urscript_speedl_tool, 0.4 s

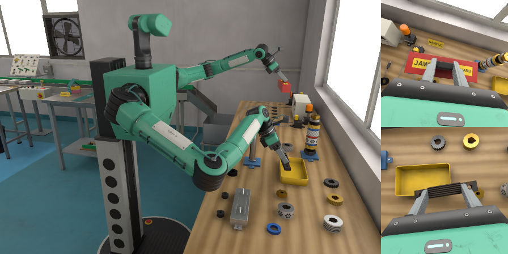R 379 520 1025, 56 82 -8, -14 0 -99, 72. L 534 302 1567, 68 73 -10, -15 0 -99, 35. Base. Camera 1467, -1 35 94, 100 1 0

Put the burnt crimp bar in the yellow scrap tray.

speedl(in_tool([0.066, -0.155, 0.063, 0.25, 0.01, -0.36]), a=5) # right
rq_move(112) # right
speedl(in_tool([0.000, 0.000, 0.000, 0.00, 0.00, 0.00]), a=5) # left
rq_move(197) # left
set_base([0.000, 0.000, 0.000])
